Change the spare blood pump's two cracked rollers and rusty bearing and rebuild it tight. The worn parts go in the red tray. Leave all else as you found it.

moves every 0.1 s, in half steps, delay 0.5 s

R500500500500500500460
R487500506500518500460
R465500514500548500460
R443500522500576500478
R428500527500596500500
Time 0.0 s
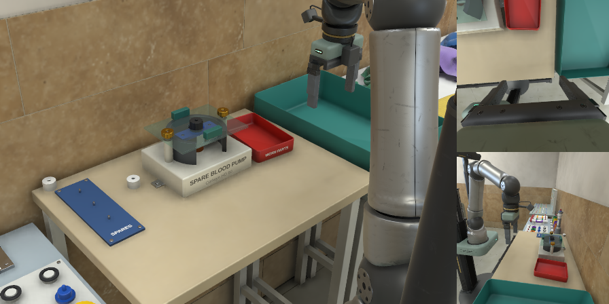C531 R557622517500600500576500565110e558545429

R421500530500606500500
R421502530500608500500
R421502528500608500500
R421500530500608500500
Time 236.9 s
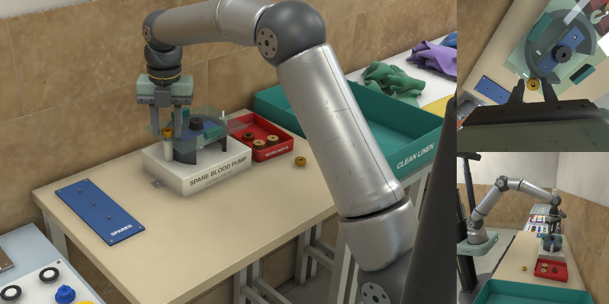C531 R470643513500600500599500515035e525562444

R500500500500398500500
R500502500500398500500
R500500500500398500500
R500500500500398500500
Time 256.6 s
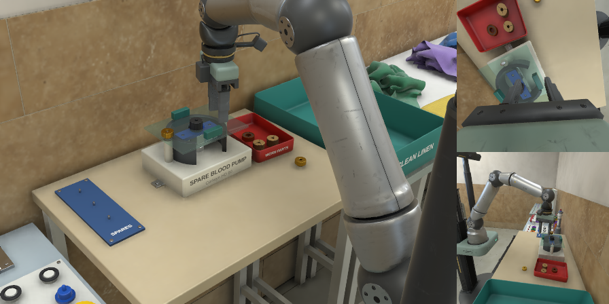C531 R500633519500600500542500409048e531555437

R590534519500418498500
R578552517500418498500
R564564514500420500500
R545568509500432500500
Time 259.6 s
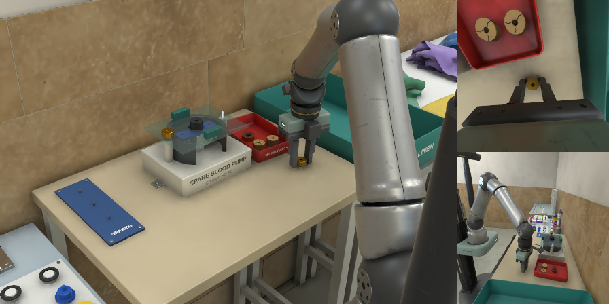C531 R546670529500600500590500544024e552561454

R500462500500494500500
R498442500500466500500
R493428503500436500500
R483414505500416500500
R473410505500404500500
R456414508500400500500
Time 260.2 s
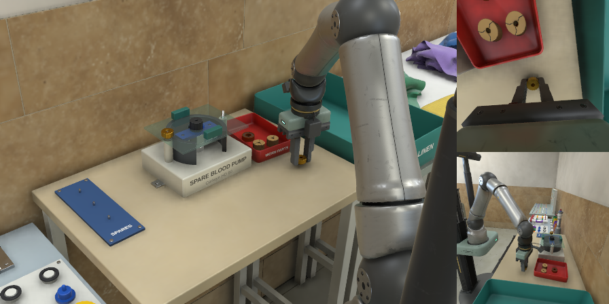C531 R546666529500600500589500546024e553559453

R443424512500400500500
R428438517500400500500
R417452519500400500500
R409468519500400500500
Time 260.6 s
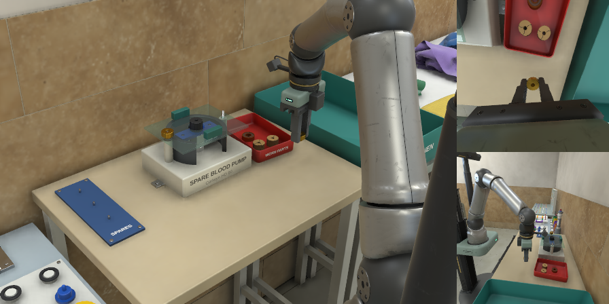C531 R542648530500600500547500588024e556555447

R405480519500400500500
R407490519500406502500
R415500517500414502500
R432510514500428500500
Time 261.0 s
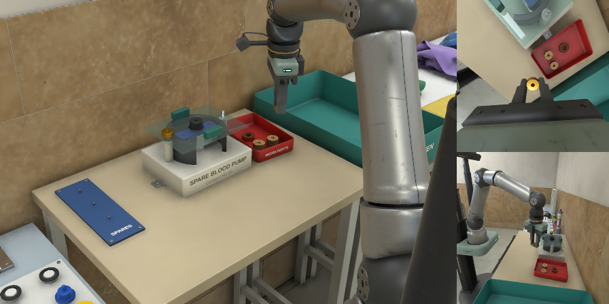C531 R527634533500600500472500596024e555556449

R451518509500448500500
R475524505500472500500
R493526503
R500516500
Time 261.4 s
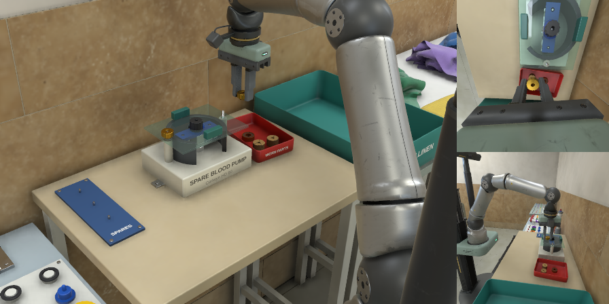C531 R507631537500600500416500554024e549564458

R502506500
R500502500
hold
hold
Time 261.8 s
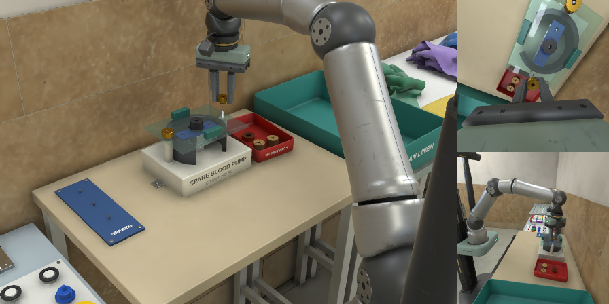C531 R500636538501600500405501531024e546568462

hold
R500502500
R500504500
R502508500
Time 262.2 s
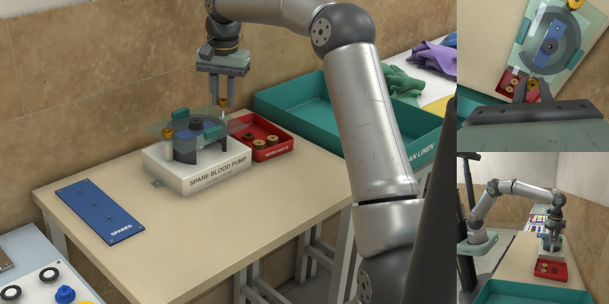C531 R500637538501600500405501531024e546568462

R502510500
R500512500
R500512500
R500512500
R500510500
R500510500
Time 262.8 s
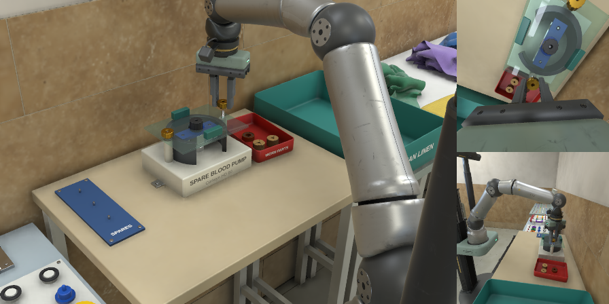C531 R500638538501600500405501531024e546568462

R500512498
R500510500
R500506500
hold
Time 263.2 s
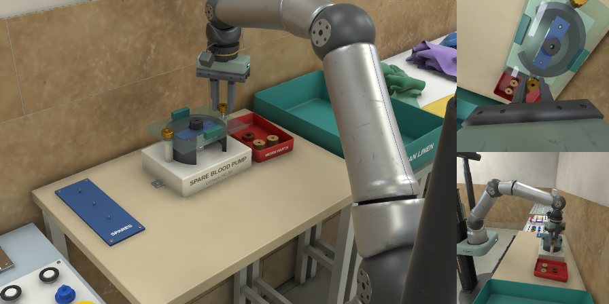C531 R500641538501600500405501531024e546569462

hold
R500506500500546500500
R500506500500592500500
R500506500500606500500
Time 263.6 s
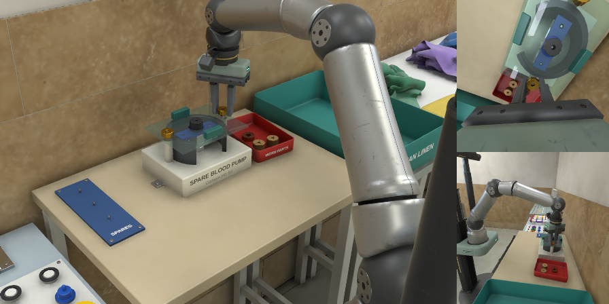C531 R500642538500600500405500531024e546569462

R500506500500608500500
R500506500500610500500
R500506500500612500500
R500506500500610500500
R500506500500610500500
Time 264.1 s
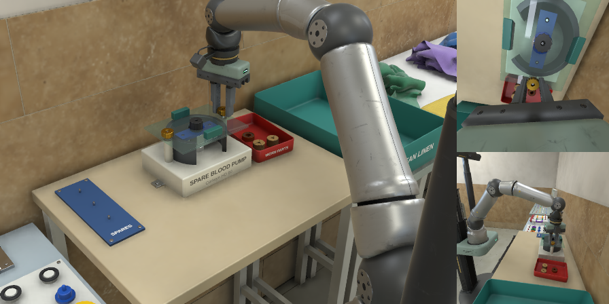C531 R500642538500600500427500569024e544568461

R500506500500610500500
R500506500500610500500
R500506500500610500500
R500506500500610500500
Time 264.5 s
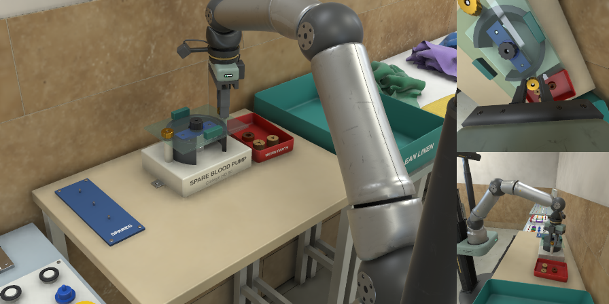C531 R500642538500600500502500600024e539567458

R500506500500610498500
R500506500500610498500
R500506500500610500500
R500506500500610500500
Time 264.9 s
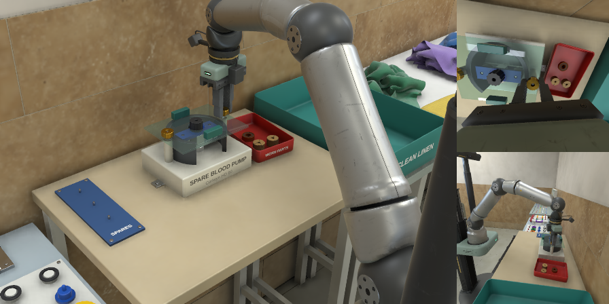C531 R500642538500600500568500573024e536567457

R500506500498610500500
R500506500498610500500
R500506500500610500500
R500506500500610500500
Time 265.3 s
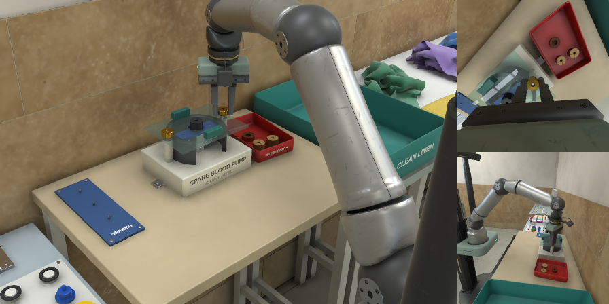C531 R500642538500600500599500489024e530567454

R500506500498610500500
R500506500500610500500
R500506500500610500500
R500506500498604500500
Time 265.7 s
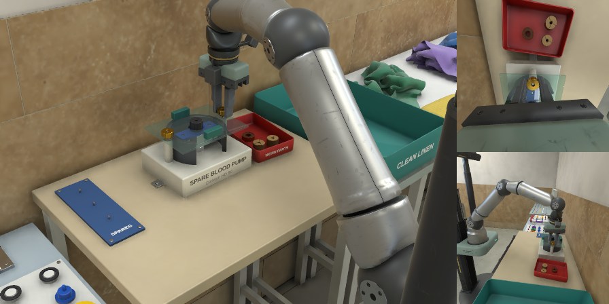C531 R500642538500600500558500419024e525568453

R500506500500564500500
R500506500500522500500
hold
hold
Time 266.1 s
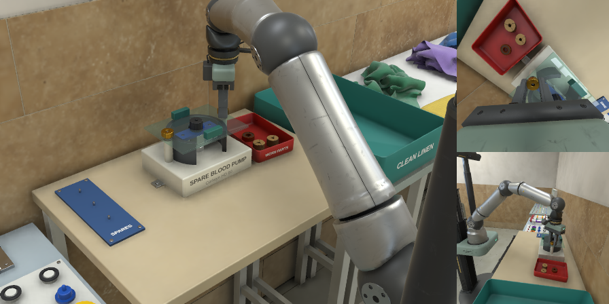C531 R500642538500600500479500402024e520570451

R500500500
hold
hold
hold
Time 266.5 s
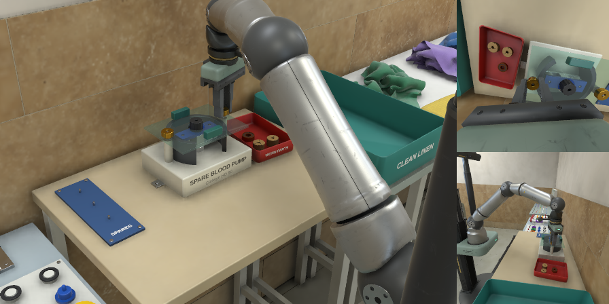C531 R500642538500600500443500418024e519570451

R500500500500500500511
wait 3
R500502500500484500500
R500504500500444500500
R500506500500412500500
